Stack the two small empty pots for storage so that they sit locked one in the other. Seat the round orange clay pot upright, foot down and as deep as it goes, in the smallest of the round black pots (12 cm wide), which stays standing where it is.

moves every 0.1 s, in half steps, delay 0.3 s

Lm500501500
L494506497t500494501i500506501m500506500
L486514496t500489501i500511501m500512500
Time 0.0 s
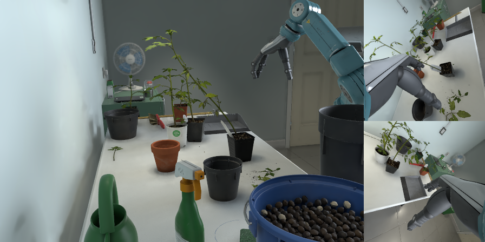C514 R607533634500600500423500564096t515488623i521606624m504606625e681511659 L575534528500600500576500436096t515512623i521394624m504394625e617534465

L473526492502500502500t500489501i500512501m500512500
L461538488503498505500t500487500i500512500m500512500
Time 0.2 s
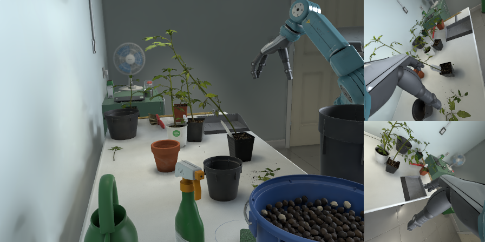C514 R607533634500600500423500564096t515488623i521606624m504606625e681511659 L575534528500600500577500436096t515512623i521395624m504394625e617534465

L448550484503498505500t500488500i500511500m500512500
L436560482503498507500t500488500i500511500m500512500e491550491
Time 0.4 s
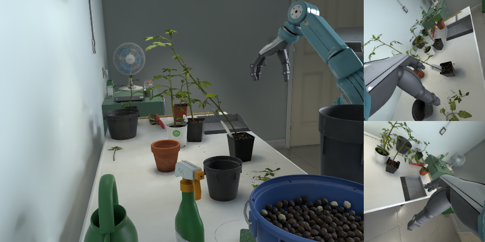C514 R607533634500600500423500564096t515488623i521606624m504606625e681511659 L573536527500600500576500436086t515504624i521404626m504403625e616536465

L427564485503498507500t500488500i500511500m500512500e510532487
L423566486503496507500t500489500i500511500m500512500
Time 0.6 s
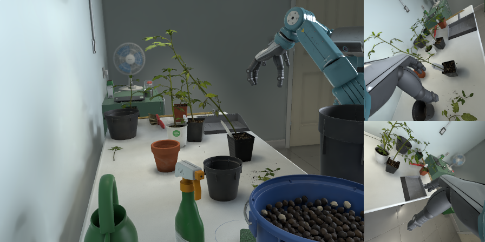C514 R607533634500600500423500564096t515488623i521606624m504606625e681511659 L568540526498600502577503436071t515497624i521411626m504410625e613541464

L419566488505496509500t500490500i500507500m500505500
L418564492507498509500t500498500i500506500m500505500
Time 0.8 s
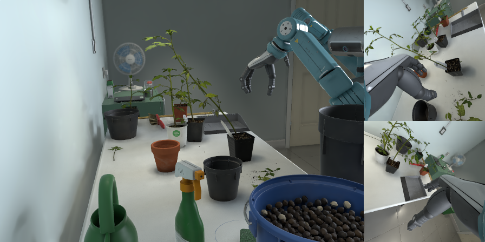C514 R607533634500600500423500564096t515488623i521606624m504606625e681512659 L561547524496600503577505437057t515489624i521418626m504418625e611547463

L415560497507498509500t500498500m500504500
L413558501506496511500t500499500m500501500
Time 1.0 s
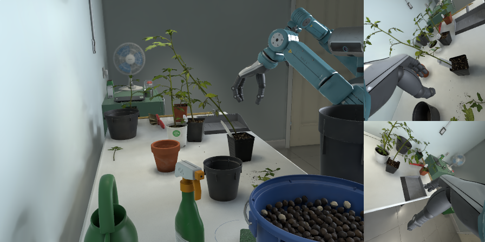C514 R607533634500600500423500564096t515488623i521606624m504606625e681512659 L553554523494600504578508438042t515482624i521425626m504425625e613549462

L412556507506496511500t500489498i500507498m500503499
L411552511506496511500t500499500i500501500m500501500
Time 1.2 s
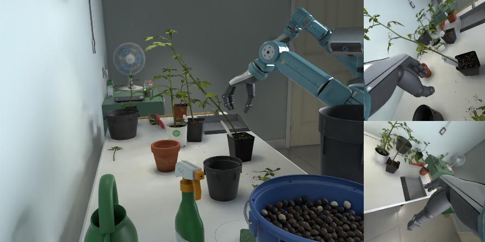C514 R607533634500600500423500564096t515488623i521606624m504606625e681512659 L544561522491599507578512438038t515480625i521428626m504427625e613550461

L411548517508496511500t500494499i500504499m500503499
L410546521508496513500t500503501i500497501m500500501
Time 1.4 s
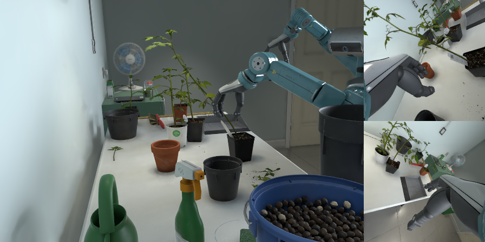C514 R607533634500600500423500564096t515488623i521606624m504606625e681512659 L534567522487599509578516440035t515479624i521429626m504428625e611552462

L411542527510498516500m500499500
L412538531512498516500
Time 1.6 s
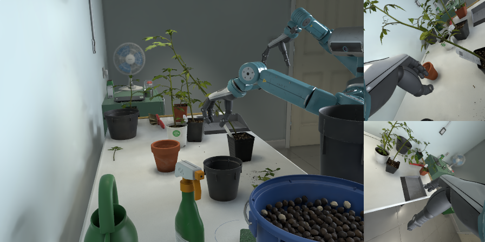C514 R607533634500600500423500564096t515488623i521606624m504606625e681512659 L525572524483598511578520441029t515475624i521432625m504430625e608553464

L418534532512496516500
L428528534512496516500
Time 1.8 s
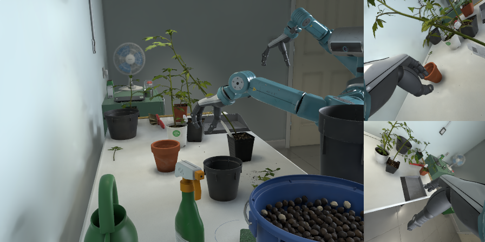C514 R607533634500600500423500564096t515488623i521606624m504606625e681512659 L515577526479597514578526443029t515475624i521431625m504430625e603555467

L443522532512498514500
L454518525510498512500
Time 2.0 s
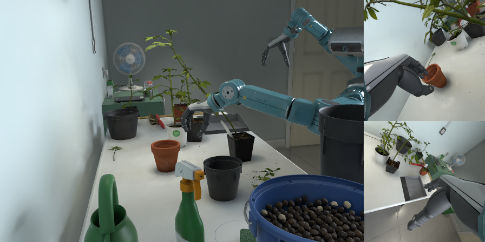C514 R607533634500600500423500564096t515488623i521606624m504606625e681512659 L506581530473595518576532444032t515477625i521430626m504429625e598557470

L467514519508498511500
L478510515507500509500
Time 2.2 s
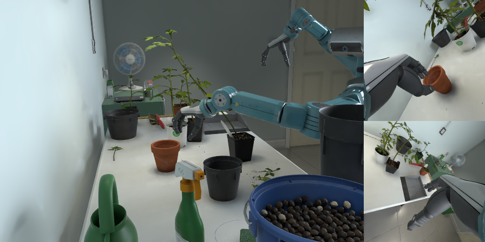C514 R607533634500600500423500564096t515488623i521606624m504606625e681512659 L498583533468592522575539446033t515477625i521430626m504429625e594560474

L489506508
L495502503502500502500
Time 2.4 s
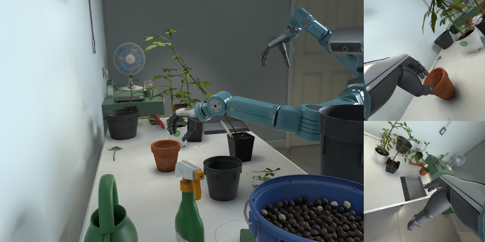C514 R607533634500600500423500564096t515488623i521606624m504606625e681512659 L494585536464590525574543448033t515477625i521430626m504429625e591562476

hold
hold
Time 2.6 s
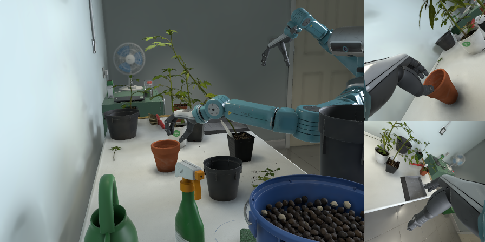C514 R607533634500600500423500564096t515488623i521606624m504606625e681512659 L492586537462589527572547449033t515477625i521430626m504429625e590563477

L500502498
L500510498
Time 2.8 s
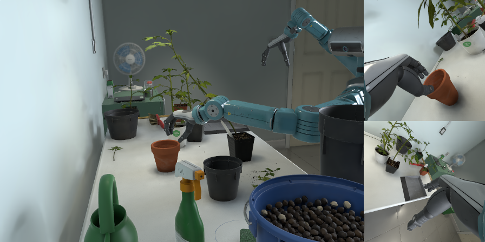C514 R607533634500600500423500564096t515488623i521606624m504606625e681512659 L491586538461588527572547449033t515477625i521430626m504429625e589563478

L501520496
L500532498
L498540498t500496500i500504500m500502501
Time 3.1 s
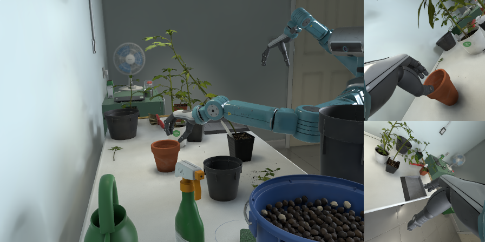C514 R607533634500600500423500564096t515488623i521606624m504606625e681512659 L491586538461588527572547449033t515477625i521430626m504429625e590563478

L498538498t500494500i500506500m500504501
L500532500t500494500i500506500m500505500
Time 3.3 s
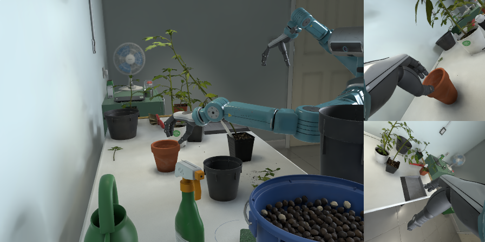C514 R607533634500600500423500564096t515488623i521606624m504606625e681512659 L492588537461588527572547449033t515477625i521430626m504429625e590563477

L500524500t500495500i500506500m500506500
L500516500t500495500i500506500m500506500
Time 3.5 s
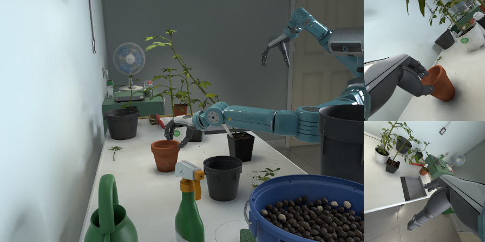C514 R607533634500600500423500564096t515488623i521606624m504606625e681512659 L491592537461588527572547449031t515476625i521430626m504429625e590563477

L500508500t500495500i500506500m500506500
Lt500501500i500507500m500506500
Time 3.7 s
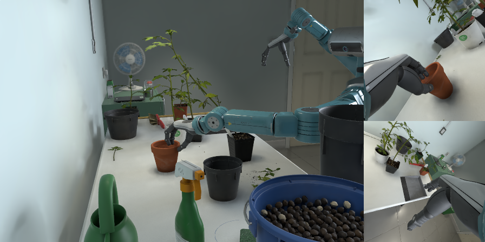C514 R607533634500600500423500564096t515488623i521606624m504606625e681512659 L491596537461588527572547449023t515472625i521435626m504432626e590564477

Li500507500m500506500
Li500507499m500506499
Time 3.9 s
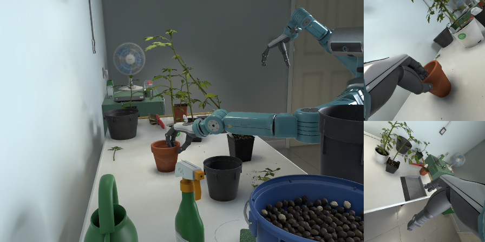C514 R607533634500600500423500564096t515488623i521606624m504606625e681512659 L491597537461588527572547449017t515470625i521438626m504436626e590564477

Li500502499m500506499
Lt500497499i500504498m500501499
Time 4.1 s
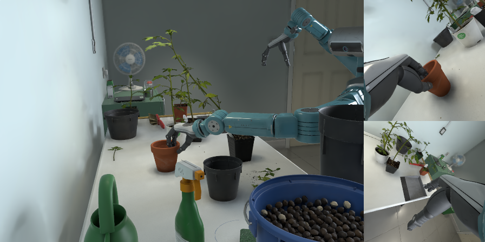C514 R607533634500600500423500564096t515488623i521606624m504606625e681512659 L492598537461588527572547449012t515468625i521442626m504440626e590564477

Lt501486496i499510496m500503498
Lt502476491i498516493m500507496
